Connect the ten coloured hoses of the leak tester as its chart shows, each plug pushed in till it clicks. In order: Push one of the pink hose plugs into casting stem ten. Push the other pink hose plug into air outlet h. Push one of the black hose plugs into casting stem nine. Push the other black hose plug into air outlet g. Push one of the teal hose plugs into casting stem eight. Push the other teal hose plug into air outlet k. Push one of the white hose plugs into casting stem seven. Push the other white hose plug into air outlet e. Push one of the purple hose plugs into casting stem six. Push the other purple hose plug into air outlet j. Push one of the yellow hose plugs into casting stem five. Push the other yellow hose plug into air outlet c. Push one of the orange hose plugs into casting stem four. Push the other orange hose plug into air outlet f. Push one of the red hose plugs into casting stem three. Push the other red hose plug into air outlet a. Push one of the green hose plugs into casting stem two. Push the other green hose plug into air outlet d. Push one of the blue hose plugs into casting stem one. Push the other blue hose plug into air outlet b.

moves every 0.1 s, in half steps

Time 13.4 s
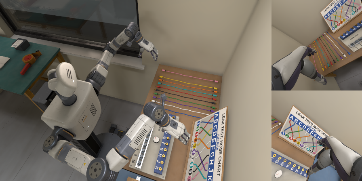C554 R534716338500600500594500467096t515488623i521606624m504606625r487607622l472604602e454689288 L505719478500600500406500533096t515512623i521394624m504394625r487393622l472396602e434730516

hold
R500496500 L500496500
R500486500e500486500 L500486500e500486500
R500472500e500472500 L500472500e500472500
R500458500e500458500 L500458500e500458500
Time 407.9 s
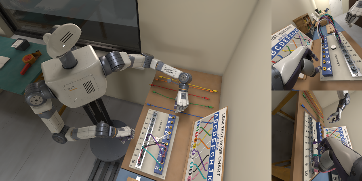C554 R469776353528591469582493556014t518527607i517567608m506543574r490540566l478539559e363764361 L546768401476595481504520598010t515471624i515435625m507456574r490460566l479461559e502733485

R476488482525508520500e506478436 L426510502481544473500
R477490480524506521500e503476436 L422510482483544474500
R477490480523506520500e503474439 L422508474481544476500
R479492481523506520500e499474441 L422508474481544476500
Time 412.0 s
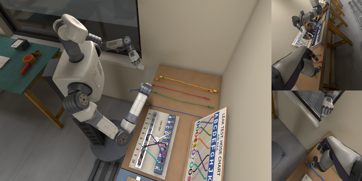C554 R494772441496600499500501600014t518527607i517567608m506543574r490540566l478539559e460753352 L481771508534592481482526595010t515471624i515435625m507456574r490460566l479461559e384741532

B500500580
B500500577
B500500573
B500500569
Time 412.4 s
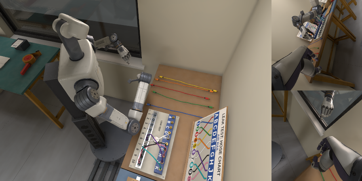C554 R488772462497600499478501597014t518527607i517567608m506543574r490540566l478539559e474753368 L460771524537592489461526588010t515471624i515435625m507456574r490460566l479461559e360741526

B500500563
B500500558
B500500553
B500500547
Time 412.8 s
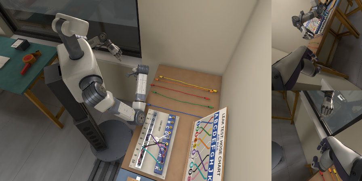C554 R480772476497600498462501592014t518527607i517567608m506543574r490540566l478539559e483753381 L442771533539592496447526581010t515471624i515435625m507456574r490460566l479461559e343741518

B500500541
B500500534
B500500527
B500500520
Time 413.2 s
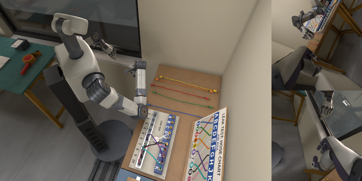C554 R475772485497600498452501588014t518527607i517567608m506543574r490540566l478539559e487753390 L430771537539592500439526575010t515471624i515435625m507456574r490460566l479461559e334741512

B500500513
B500500506
hold
hold
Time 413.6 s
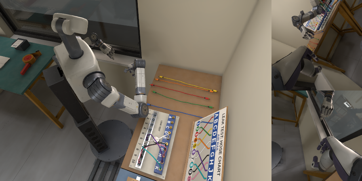C554 R473772486497600498450501587014t518527607i517567608m506543574r490540566l478539559e488753392 L428771537539592500437526573010t515471624i515435625m507456574r490460566l479461559e332741510

R530508505500510503500
R564514512499522507500
R602522518498534511500
R618526521498540514500
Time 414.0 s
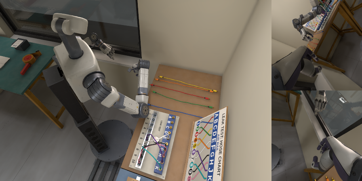C554 R483774488493600498461499592014t518527607i517567608m506543574r490540566l478539559e489752392 L428771537539592501437526573010t515471624i515435625m507456574r490460566l479461559e332741510

R627530522500546516500
R630532522500546516500
R630532522498546514500
R629530523499546513500e535470520
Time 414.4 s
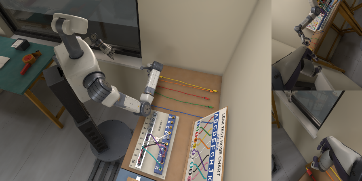C554 R508780493481598500491498600014t518527607i517567608m506543574r490540566l478539559e492750395 L428771537539592501437526573010t515471624i515435625m507456574r490460566l479461559e332741510

R619526522499542513500
R610524517501538511500
R593522515499534510500
R579520513499530507500
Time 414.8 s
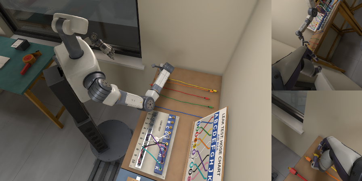C554 R530785497473596506517499598014t518527607i517567608m506543574r490540566l478539559e497744401 L428771537539592501437526573010t515471624i515435625m507456574r490460566l479461559e332741510

R566514513500524506500
R552512508500518506500
R530506505500512503500
R513502503
